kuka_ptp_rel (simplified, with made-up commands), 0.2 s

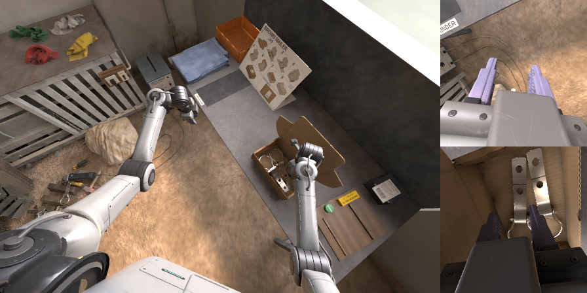R joints 15 6 -14 80 18 -95 128, 515 -254 934, 0 -14 -99, -71 69 -10, 44. L joints 28 10 9 68 -68 -80 -16, 590 299 987, 20 -4 -98, -93 -32 -18, 48. Torso joints 623. Base. Camera 213 19 1730, 34 12 -93, 34 -94 0

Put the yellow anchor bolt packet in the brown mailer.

R: PTP_REL {A1 -4.19, A2 1.96, A3 1.82, A4 5.93, A5 -3.31, A6 -0.69, A7 -6.45}
R: GRIP(47.6)
